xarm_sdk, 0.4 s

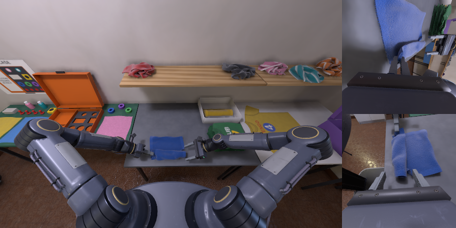R 358 -103 61, 0 76 -65, 100 1 0, 75. L 359 132 36, 0 -79 -61, -9 -61 79, 8. Base. Head 0 48. Camera 51 0 774, 67 0 -74, 0 -100 0
right.set_servo_cartesian([358.1, -103.1, 60.8, 179.6, -49.2, 90.8])
right.set_gripper_position(581)
left.set_servo_cartesian([359.3, 132.1, 36.3, 127.9, -3.9, -3.0])
left.set_gripper_position(60)
base.move(0.0, 0.0, 0.0)
head.move(0.1, 47.9)

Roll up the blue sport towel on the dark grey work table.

right.set_servo_cartesian([358.8, -91.5, 42.2, 179.5, -49.1, 90.9])
right.set_gripper_position(396)
left.set_servo_cartesian([359.4, 132.2, 36.2, 128.1, -3.9, -3.1])
left.set_gripper_position(39)
base.move(0.2, -0.1, 0.0)
head.move(0.3, 47.9)
